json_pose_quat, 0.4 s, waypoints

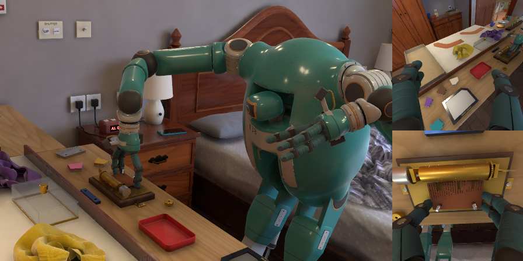R 490 -219 40, 1 0 -100, -1 -100 0, 91, tips 0 -56 146, 12 52 146, -12 52 146. L 445 309 307, 76 -50 -41, -61 -78 -17, 126, tips 0 75 145, 12 -74 147, -12 -74 147. Base. Camera 1176 919 630, -61 -73 -31, -78 62 7
{"right": {"position": [0.490, -0.219, 0.040], "rotation": [0.000, 1.000, -0.003, 0.003], "gripper": 0.091, "thumb": [0.000, -0.056, 0.146], "index": [0.012, 0.052, 0.146], "middle": [-0.012, 0.052, 0.146]}, "left": {"position": [0.445, 0.309, 0.307], "rotation": [0.107, 0.778, -0.316, 0.533], "gripper": 0.126, "thumb": [0.000, 0.075, 0.145], "index": [0.012, -0.074, 0.147], "middle": [-0.012, -0.074, 0.147]}, "base": [0.000, 0.000, 0.000]}

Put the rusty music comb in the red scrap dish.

{"right": {"position": [0.490, -0.218, 0.052], "rotation": [-0.004, 1.000, -0.003, 0.003], "gripper": 0.076, "thumb": [0.000, -0.042, 0.146], "index": [0.012, 0.038, 0.147], "middle": [-0.012, 0.037, 0.146]}, "left": {"position": [0.445, 0.309, 0.306]}}
